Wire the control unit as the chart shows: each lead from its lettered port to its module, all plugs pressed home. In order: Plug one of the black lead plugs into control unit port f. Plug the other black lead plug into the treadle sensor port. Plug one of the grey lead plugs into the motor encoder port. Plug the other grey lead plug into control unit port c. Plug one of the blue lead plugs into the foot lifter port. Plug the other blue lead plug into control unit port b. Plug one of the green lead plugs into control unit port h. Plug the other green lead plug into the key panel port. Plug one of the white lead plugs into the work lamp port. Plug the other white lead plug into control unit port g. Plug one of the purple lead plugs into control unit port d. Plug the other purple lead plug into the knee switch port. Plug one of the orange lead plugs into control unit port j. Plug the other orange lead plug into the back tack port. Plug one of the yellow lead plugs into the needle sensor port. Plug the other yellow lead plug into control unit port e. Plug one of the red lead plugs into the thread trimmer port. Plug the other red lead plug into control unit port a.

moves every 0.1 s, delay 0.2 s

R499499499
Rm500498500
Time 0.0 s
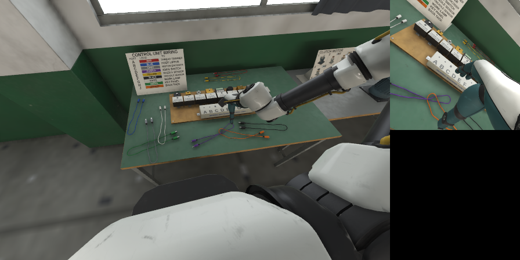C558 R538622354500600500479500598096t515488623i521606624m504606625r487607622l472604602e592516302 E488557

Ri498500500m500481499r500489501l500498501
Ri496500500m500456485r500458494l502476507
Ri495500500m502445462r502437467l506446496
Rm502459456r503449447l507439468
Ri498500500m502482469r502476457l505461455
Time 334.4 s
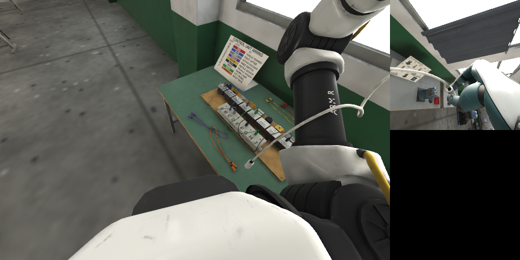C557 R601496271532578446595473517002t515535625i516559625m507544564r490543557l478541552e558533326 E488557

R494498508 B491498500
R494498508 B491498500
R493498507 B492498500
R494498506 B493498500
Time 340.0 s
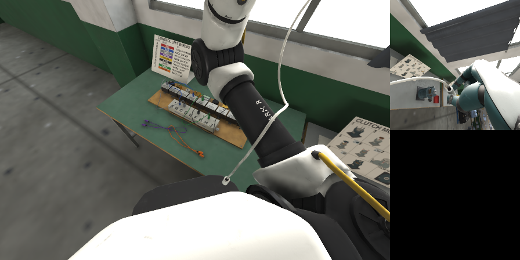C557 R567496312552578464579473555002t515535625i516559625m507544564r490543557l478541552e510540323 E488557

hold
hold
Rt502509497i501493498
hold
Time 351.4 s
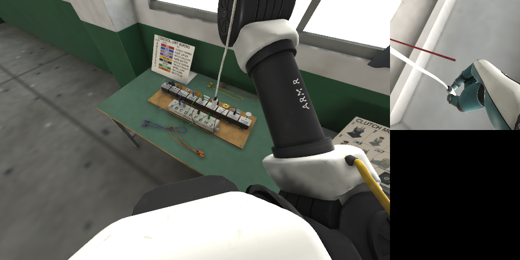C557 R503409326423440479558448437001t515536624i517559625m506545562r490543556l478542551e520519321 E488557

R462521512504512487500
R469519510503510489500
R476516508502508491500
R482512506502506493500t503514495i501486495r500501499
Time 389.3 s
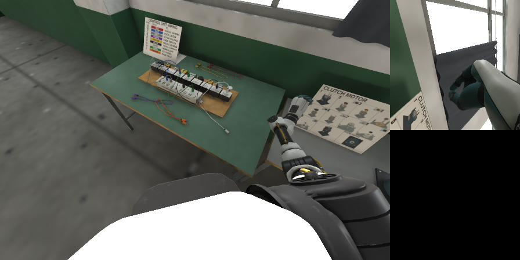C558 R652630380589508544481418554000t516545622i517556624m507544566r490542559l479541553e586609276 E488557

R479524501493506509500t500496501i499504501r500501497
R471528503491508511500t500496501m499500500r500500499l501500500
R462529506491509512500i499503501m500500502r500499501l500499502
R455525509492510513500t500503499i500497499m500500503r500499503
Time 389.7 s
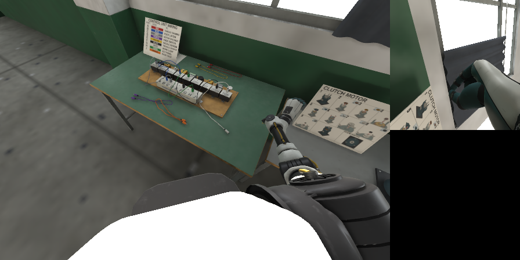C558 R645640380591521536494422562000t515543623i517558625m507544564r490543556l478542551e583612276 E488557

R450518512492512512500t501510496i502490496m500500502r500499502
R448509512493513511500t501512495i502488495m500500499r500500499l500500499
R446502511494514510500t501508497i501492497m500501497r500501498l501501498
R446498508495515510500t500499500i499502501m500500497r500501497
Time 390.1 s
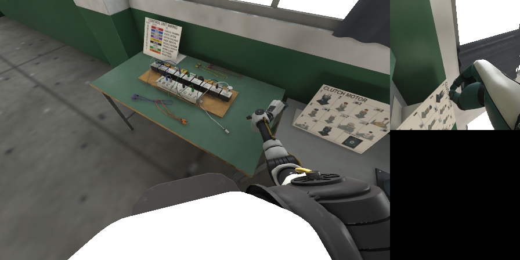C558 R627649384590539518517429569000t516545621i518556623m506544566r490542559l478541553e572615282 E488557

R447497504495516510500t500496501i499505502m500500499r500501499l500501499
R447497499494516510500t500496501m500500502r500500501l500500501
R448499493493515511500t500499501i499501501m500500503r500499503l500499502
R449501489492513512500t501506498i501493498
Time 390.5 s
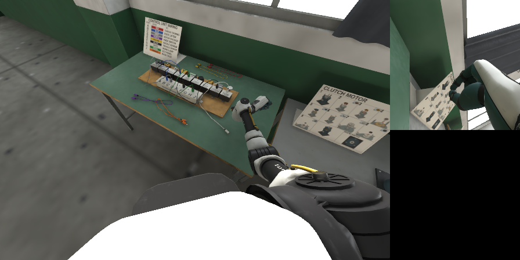C558 R605649385585552495541439567000t515542622i517560625m507544564r490543557l478542552e557615291 E488557

R449504485491512513500t501513496i502487495r499500500
R451507482490511513500t501511496m500500499r500501498l500501499
R452509480489509513500t500503499i500498499m500500497l500501498
R453511479489508513500t500495501i499505502r500501497
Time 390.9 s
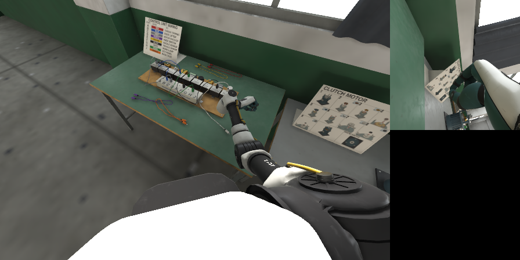C558 R582653378570565472564459565000t516546622i518556624m507545565r490542558l478541553e546614295 E488557

R454513478489507514500m500500499r499500500l501500500
R454514477488506514500m500500502r500499502l501499502
R456516477488505513500t500503499i500496498m500499504r500499503
R461518478489504512500t501510496i502490495m500500502r500500501
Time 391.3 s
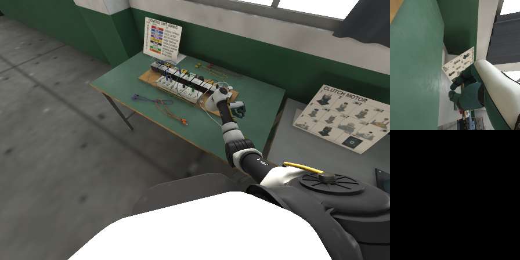C558 R563659369554571456575482564000t516542623i517561626m507544565r490542558l479541553e538614296 E488557

R469520481491504510500t501512496i502488495m500500499r500501499l500500499
R477521485494503507500t501508497i501493497m500500497r500501497l500501498
R486520490497502504500t500498501i499502502m500500497
R493515494498501502500t499495501i498505502m500501499
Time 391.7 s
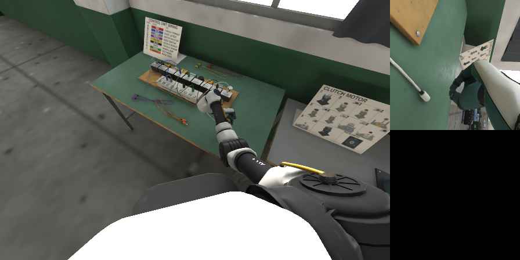C558 R552667363544572446579498562000t516546621i518556624m507544565r490543558l478541552e534613296 E488557

R498507497i499504502m500500502r500499501l501500501
Rt500502499i500498499m500500503r500499503l501499502
Rt501510497i502490496r500499502
Rt501512496i502488495m500500499r500501500l500500499
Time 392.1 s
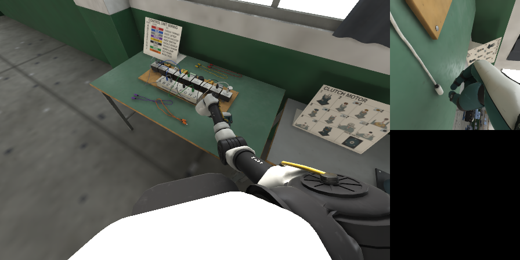C558 R550671361542572445579500561000t515542622i517560626m507544565r490542558l479541552e533612297 E488557

Rt501508497i501493497m500501497r500501498
Rt500498501i499503501m500500497r500501497
R500499499t500495502i499505502m500500499r500500499
Rm500500502r500500501l500500501
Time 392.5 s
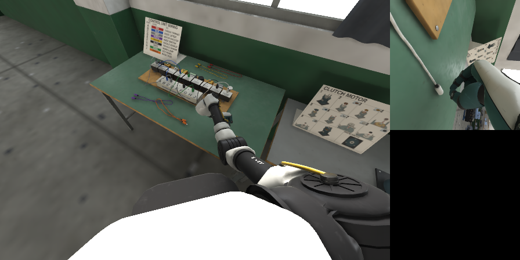C558 R550671361542572445579500561000t515546621i517557624m507545563r490543557l478541552e533612297 E488557

R500499499t500501499i500496499m500499504r500499503l500499502
Rt501509496i501487495m500500502r500499502l501500502
Rt502511496i502487495m500500499r500500499l501500500
Rt501507497i501492497l500501498
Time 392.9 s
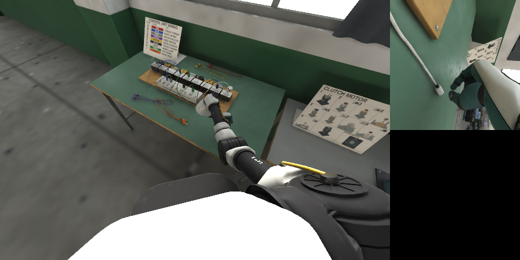C558 R550671361542572445579500561000t515545622i517556624m507544566r490542559l478540553e533612297 E488557

Rt500498501i500502501m500500497r499501497
Rt500495501i499504502
Rt500493502i499506502m500500501r500500501l501499501
Rt500489502i499509502m500499505r500500504l501499504
Rt499487501i498510501m499499509r500499506l500499505
Ri499508501m500500506r500499504l500499504
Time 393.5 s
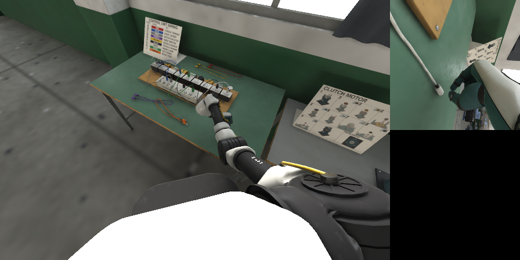C558 R550671361542572445579500561000t515538623i516562626m507544565r490542558l479541553e533612297 E488557

Rt500494500m500500503
Rm500500502r500500502l500500502
Rm500500502r500500502
R500499499m500500502r500500502l500500502
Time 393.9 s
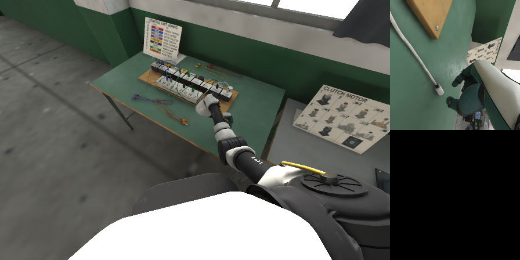C558 R550671361542572445579500561013t515529624i515570627m507543571r490541562l478540557e533612297 E488557

R500502499m500500502r500500502
R501506500t500501500
R501510500r500499501l501500501
R501512500r500499501
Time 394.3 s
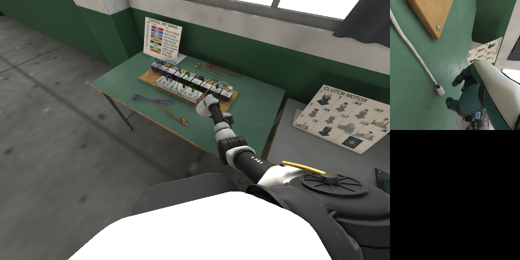C558 R551673361542572444579500561014t515528624i515570627m507543574r490541565l478540559e533611298 E488557

R500511500
R500510499501499500500
R500507499
R500505498
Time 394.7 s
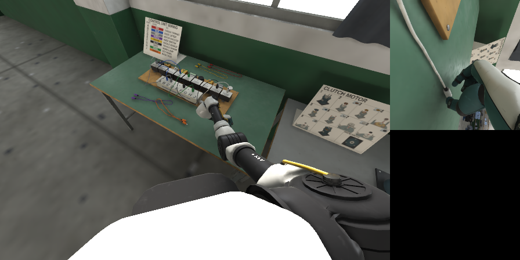C558 R551678362543572445579500561013t515529624i515570627m507543574r490540566l479540559e533609301 E488557

Ri500500499
Ri500499499
Ri500498499
R499500499t500500501i500497499
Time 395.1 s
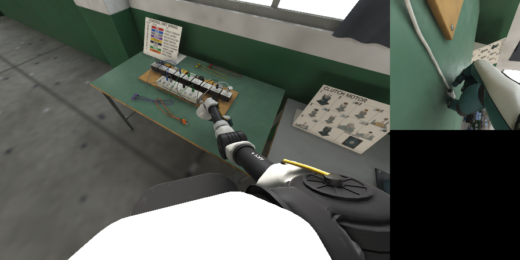C558 R551679362543572445579499561013t515529624i515570626m507543574r490540566l479540559e533608302 E488557

Rt501501500i501496499
Rt502506499i502492498m500500498r500500498l500500498
Rt502511497i502487497m500500497r500500497
R499500498t502514496i503484496m500500497l501500497
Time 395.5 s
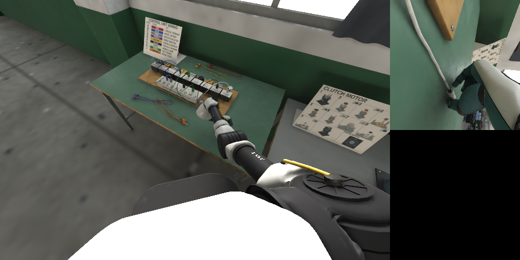C558 R551679362543572445579499561010t514530624i515567625m507543574r490540566l479540559e532608302 E488557

Ri502487496m500500497r500500497
Rt501509497i502488496m500500497r500500497l501501498
Rm500500497l500500498
Ri502488496m500500497r500500497l500500498
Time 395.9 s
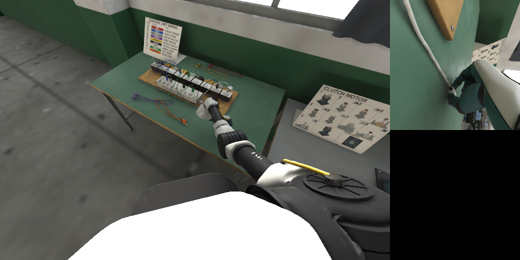C558 R551680362543572445579499561001t515536622i516561624m507543570r490540562l479540556e532608302 E488557

Rt501509497i502487496m500500497l500500498
Rm500500497r500501497l500501498
Ri502486496m500500497l500501498
hold
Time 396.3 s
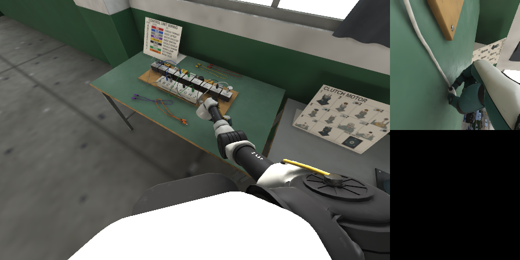C558 R551680362543572446579499561000t515536623i516560624m507544566r490540559l479540553e532608302 E488557

Rt501510497m500501498r500501498l500501498
hold
hold
Rt502512496i503486495r499502499
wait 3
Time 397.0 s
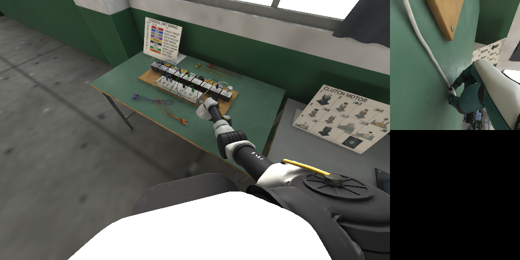C558 R551679362543572446579499561001t515536623i516560625m507545563r490543556l478542551e532608302 E488557

hold
R499498499500500500500
hold
hold
hold
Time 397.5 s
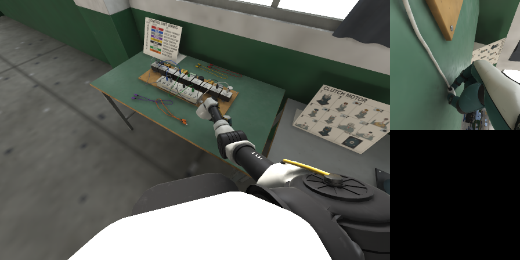C558 R551679362543572445579499561001t516536623i517559625m507545563r490543556l478542551e532608302 E488557

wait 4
Rt501508498i501490497
Rt500502499i500497499
Rt500499500i500501500
Rt500497500i500504500
R500498499t500495500i500506500m500500501
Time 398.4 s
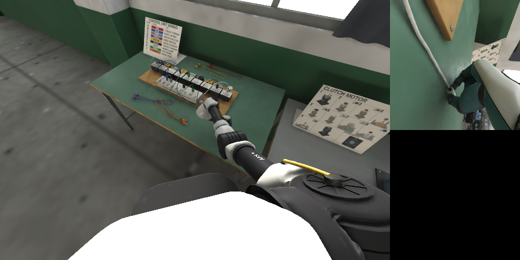C558 R551679362543572445579499561002t515535623i517560625m507545563r490543556l478542551e532608302 E488557

Rt500492500i499508500m500499505r500499502l500499501
Rt500493501i499508501m500498507r500498506l501498505
Ri499504501m499499507r500498504l500498504
Rm499500506r500498507l501499506
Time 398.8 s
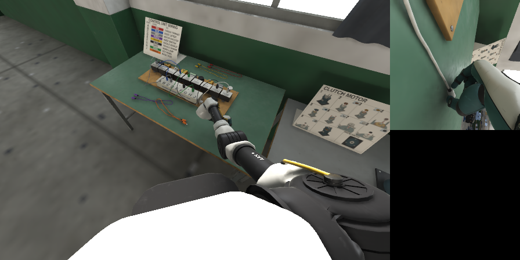C558 R551679362543572445579499561013t515527623i516568625m507543568r490542558l478541552e532608302 E488557

hold
R499497499r500499505l501500504
R499494498m500501501
R499490497t500499500r500500501
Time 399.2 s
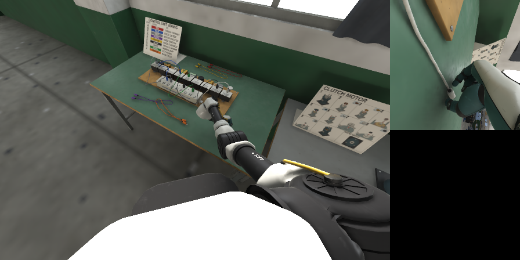C558 R551679362543572445579499561016t515525624i516570626m506543573r490540564l479539558e532608302 E488557

R499486497499500501500m500500501
R499483499m500500501
R500483499500500500500
R500486499
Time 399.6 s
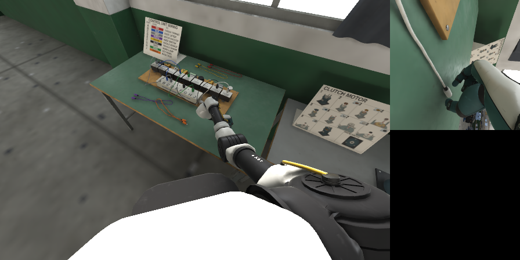C558 R551675362542572445579501561017t515525624i516570626m506543574r490540566l479539559e533611299 E488557

R500491498
hold
R499498499
hold
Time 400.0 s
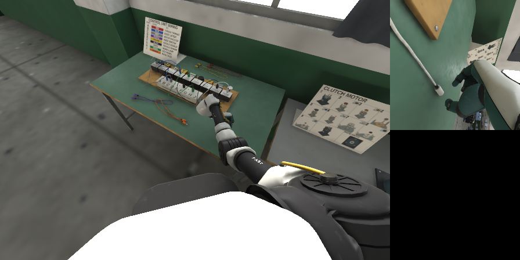C558 R551671362543572445579500562017t515525624i516570626m506543574r490540566l479539559e534613297 E488557

Rt500501500i499498500
R500501499t500502500i500496499
R500505499500498500500t501508499i501491498m500500498r500501499l500500499
R500510500500497500500t500502500i500496499m500501500r500501500l500499500
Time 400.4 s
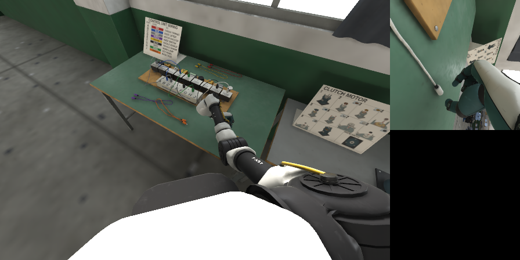C558 R551672362543572445579500561016t515525624i515568626m506543574r490540566l479539559e534612297 E488557

R500513499t500507498i500492498m500500498r500500498l500500499
R500512500500499500500t500501500i499500500m500500501r500500501l500500501
R500510499500499500500t500507499i500495499m500500499r500500499l500500499
R499507500t500500501i500501501m500500501r500500501l501500500
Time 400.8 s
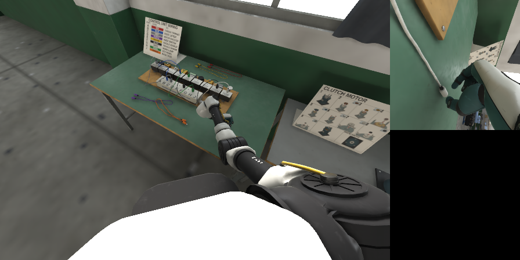C558 R551676362544572446577500564006t515531623i516561624m506544573r490540565l478539559e533611298 E488557

R499505499t500505499i501495499m500500498r500500498l501500498
R499502499t499495501i499505501m500500502r500500501l500500501
Rt500495501l500500501
Rt500494501m500500502
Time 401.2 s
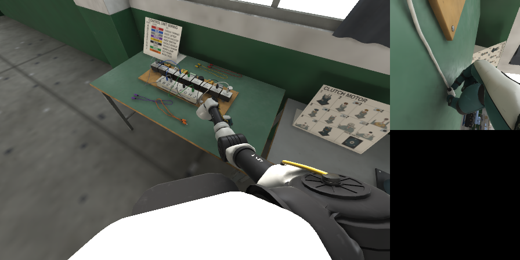C558 R552679362545572446577500564003t515534623i516560624m506544572r490540565l479539558e533610300 E488557

Ri499504502
Rt501497501i499504502
Rt501505500i500498501
Ri501495500
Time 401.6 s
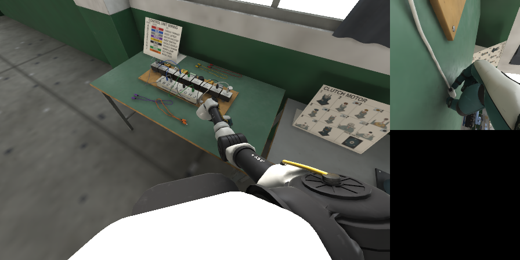C558 R551679362545572447577500564010t514528624i515563625m506543574r490540566l479539559e533610300 E488557

R501501498t501507500i501493500
R500501498t500505500i501493500
Rt500505500i501492499
Rt500504499i501493498
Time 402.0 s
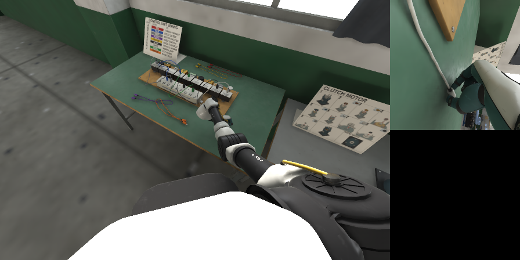C558 R552679363545572447577500564004t515533625i515561626m506543574r490540566l479539559e533610301 E488557

Rt501509497i502487496m500500498r500500498l500500498
Rt502515495i503481493m500500497r500500497
Rt502516494i504480492m500500497l501500497
Rt502516494i504479492m500500497r500500497
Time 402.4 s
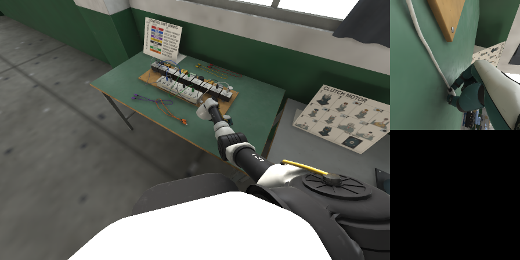C558 R552679363545572447577499564001t515535624i515560627m506544573r490540565l478539559e533609301 E488557

Rm500500497r500500497l501501498
Rm500500497l501501498
Rm500500497r500500497l500500498
Rt502515495m500500497l500500498
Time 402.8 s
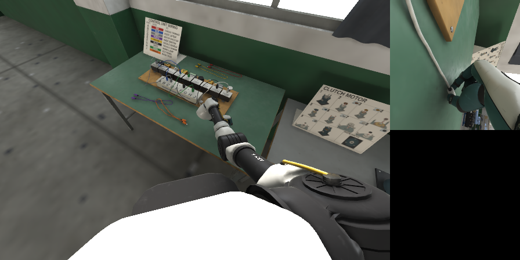C558 R552679363545572447577499564000t515536624i517559627m506544570r490540561l479540556e533609301 E488557

hold
Rm500500497r500501497l500501498
hold
hold
R499498499500500500500t503515495m500501498r500501499l500501499
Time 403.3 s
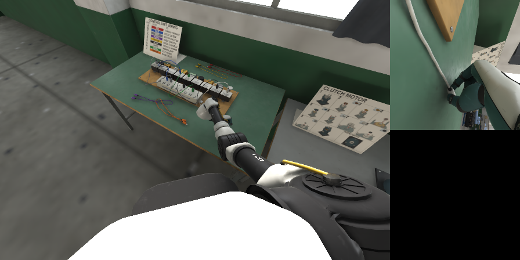C558 R552679363545572447577499564000t515536624i517559627m506544565r490541557l478541552e533609301 E488557

hold
hold
R499499499r499501499
R499498499500500500500
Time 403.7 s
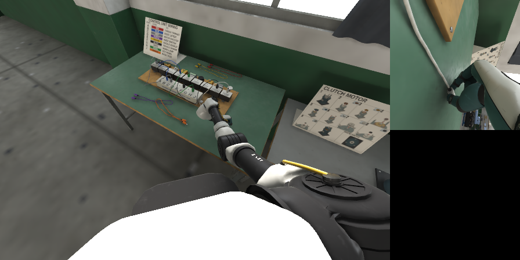C558 R552679363545572447577499564001t516536624i518558626m506545563r490542556l478542551e533610300 E488557

hold
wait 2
Rt502515495i501482493r500501500
R499500498t501507498i500492497
R499503497500500501500t500499500i501500500r500499500
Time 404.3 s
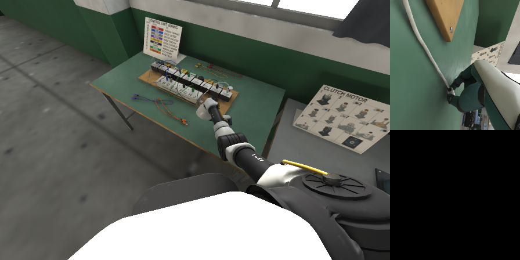C558 R552679363545572447577499564001t516535624i518558626m506545563r490542556l478542551e533610300 E488557

R498502497t500497500i501503500r500499500
R499502497t500497500i501504500
hold
hold
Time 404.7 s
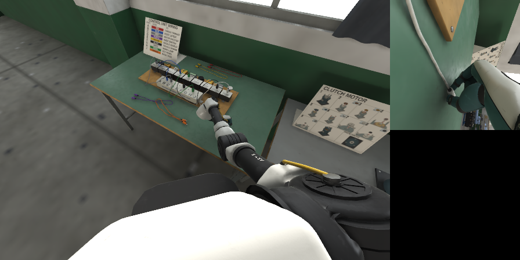C558 R552679363545572447577499564005t515533624i516560626m506545563r490542556l478542551e533610301 E488557

Rt500501500
Ri501503501
Ri502503501
hold
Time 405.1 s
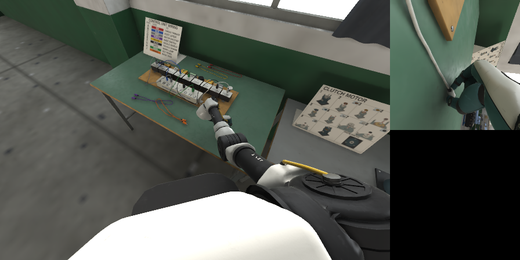C558 R552679363545572447577499564006t515532624i516561626m506545563r490542556l478542551e533610301 E488557

Ri502504501
hold
hold
Rt500505500i499496500m500499511r500498510l501497508
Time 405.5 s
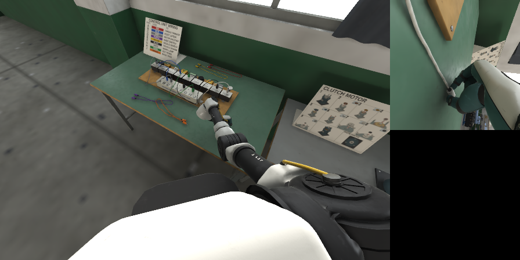C558 R552679363545572447577499564005t515533624i517561626m506545563r490542556l478542551e533610301 E488557

Ri499495500
Rt500503500i499494500
Rt501505498i501494498
Rt502512496i502489496m500500498r500501498l500501498
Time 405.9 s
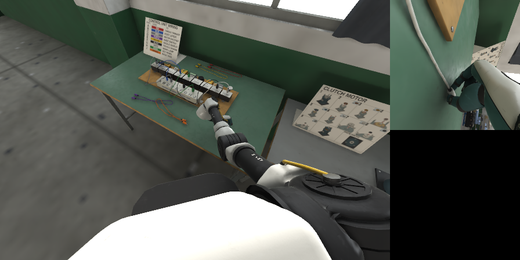C558 R552679363545572447577499564003t514534625i515559627m506544574r490540566l479539559e533610300 E488557

Rt503518494i503484493m500500497r500500497l501500497
Ri503483493m500500497l501500497
Ri503482493m500500497r500500497l501501497
Rm500500497r500500497l501501498
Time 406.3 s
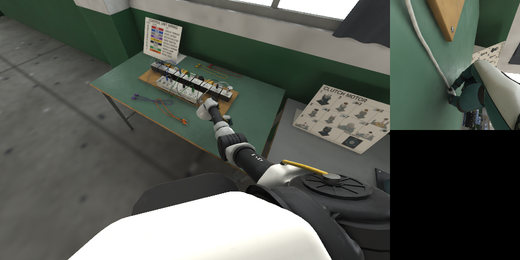C558 R552679363545572447577499564001t514536624i516559626m507544571r490540563l479539556e533610301 E488557

Rm500500497l500500498
Rm500500497r500501497l500500498
hold
Rm500500497r500501497l500501498
hold
Rm500500497r500501498
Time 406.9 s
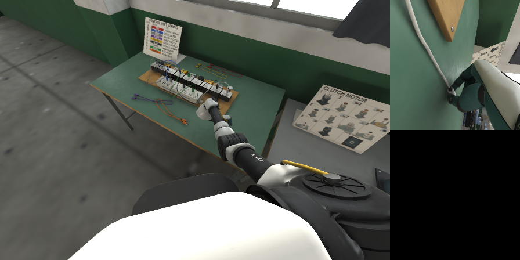C558 R552679363545572447577499564001t514536624i516559626m507544566r490541558l479540552e533610300 E488557

Rm500501498l500501499
R499501497
R499500497r500501499l500501499
R499499497
R499498497
R498493499
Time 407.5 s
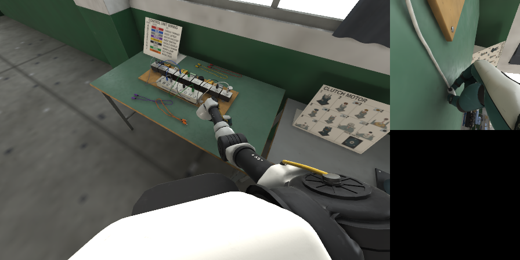C558 R552679362545572447577499564001t514536624i516559626m507545563r490542556l478542551e533610300 E488557

R496486502502501500500t502513496i503485495m500500499r499501499
R491477508507502501500t501508498i502490497
R485471511511504502500i502491497r500501500
R479469515515506503500i501491497m500500501r500500501l500500501
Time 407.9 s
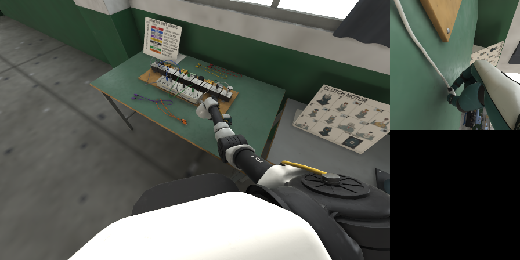C558 R549674364543575450578497563002t514535625i516559626m507545562r490543556l478542551e532611298 E488557

R477471516517507503500
R476474517518507504500
R476476516518508504500
R476477516517508504500
